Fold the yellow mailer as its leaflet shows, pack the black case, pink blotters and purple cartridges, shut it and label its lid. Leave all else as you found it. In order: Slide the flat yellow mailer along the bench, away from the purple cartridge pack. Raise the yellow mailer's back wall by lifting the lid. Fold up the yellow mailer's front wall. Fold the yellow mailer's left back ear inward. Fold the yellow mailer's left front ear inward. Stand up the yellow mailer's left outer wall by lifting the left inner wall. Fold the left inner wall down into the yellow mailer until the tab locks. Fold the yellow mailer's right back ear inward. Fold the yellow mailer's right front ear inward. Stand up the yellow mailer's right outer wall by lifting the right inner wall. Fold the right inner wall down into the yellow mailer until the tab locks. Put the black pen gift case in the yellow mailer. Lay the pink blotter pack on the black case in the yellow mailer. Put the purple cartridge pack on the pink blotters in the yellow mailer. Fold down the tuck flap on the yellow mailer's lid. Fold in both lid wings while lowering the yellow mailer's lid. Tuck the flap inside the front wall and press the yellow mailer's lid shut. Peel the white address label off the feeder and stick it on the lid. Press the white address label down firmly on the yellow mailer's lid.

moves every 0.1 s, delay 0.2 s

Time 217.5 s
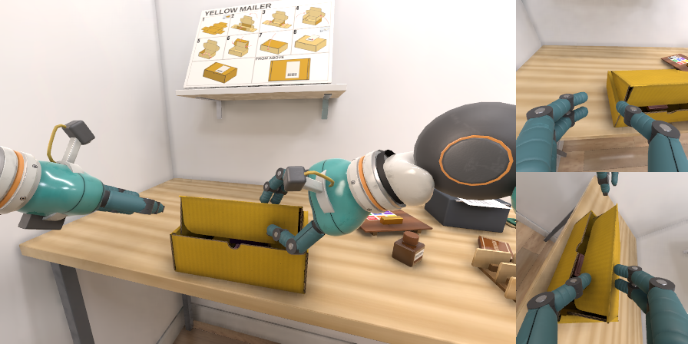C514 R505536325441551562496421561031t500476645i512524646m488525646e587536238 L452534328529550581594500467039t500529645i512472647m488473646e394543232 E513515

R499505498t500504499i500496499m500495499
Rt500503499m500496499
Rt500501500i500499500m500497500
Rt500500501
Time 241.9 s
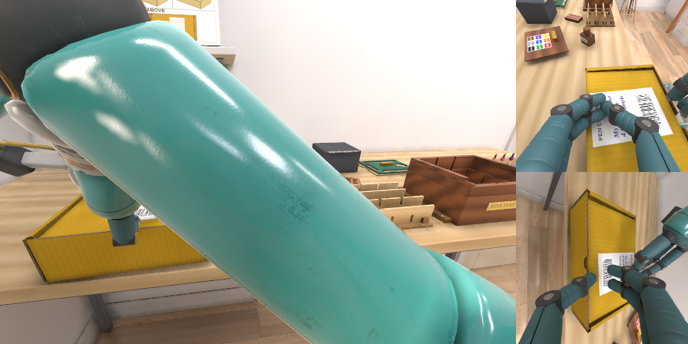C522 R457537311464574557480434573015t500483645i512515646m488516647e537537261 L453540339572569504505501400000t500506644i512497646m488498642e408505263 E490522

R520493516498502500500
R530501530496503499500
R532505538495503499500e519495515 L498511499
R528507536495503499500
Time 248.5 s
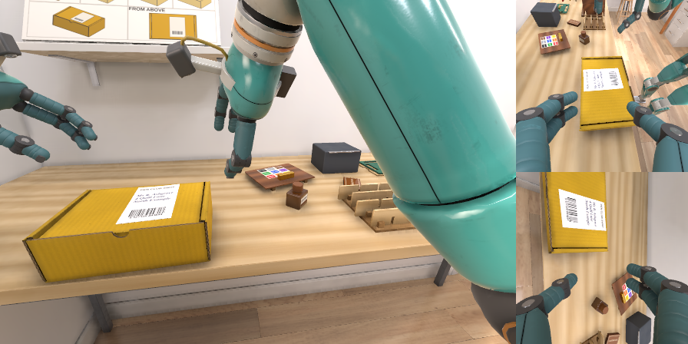C522 R488519327468578554483439578070t500456646i512543646m488542647e549531273 L425520328571570503505499400070t500544645i512458647m488457647e392498255 E490522

hold
hold
hold
hold
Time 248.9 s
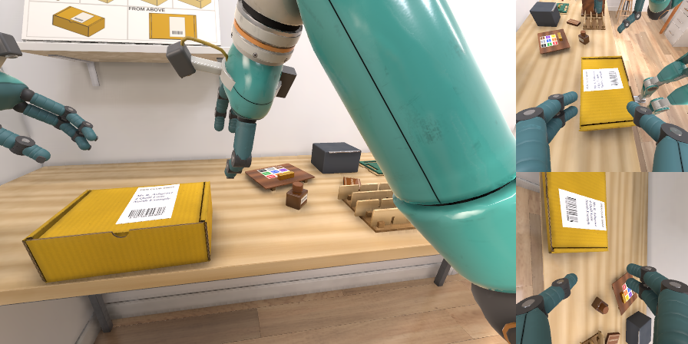C522 R488519327468578554483439578070t500456646i512543646m488542647e550531273 L425520328571570503505499400070t500544645i512458647m488457647e392498255 E490522

hold
hold
hold
hold
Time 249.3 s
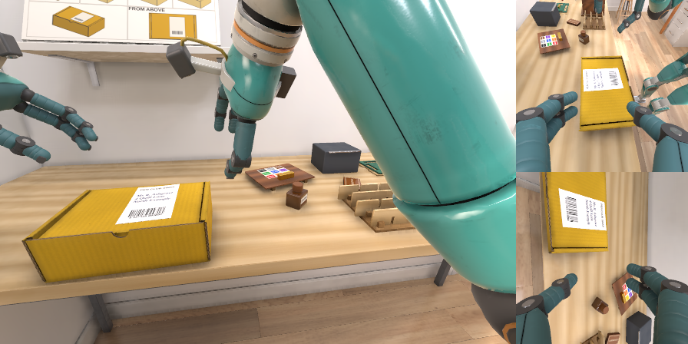C522 R488519327468578554483439578070t500456646i512543646m488542647e550531273 L425520328571570503505499400070t500544645i512458647m488457647e392498255 E490522

done
